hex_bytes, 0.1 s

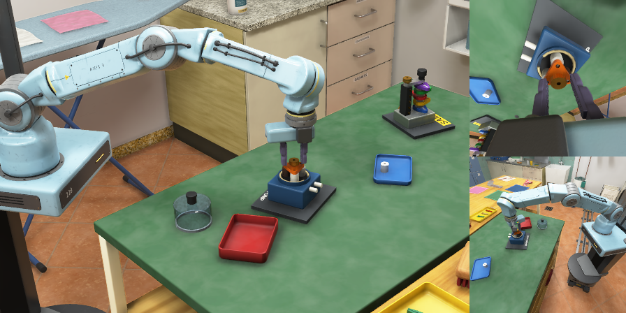R 111 809 1456, 0 100 -1, -99 0 -13, 33. Base. Camera 920, -2 48 88, 100 5 0

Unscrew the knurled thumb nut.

82B8087FC7FC7F2AAF8C5800800800
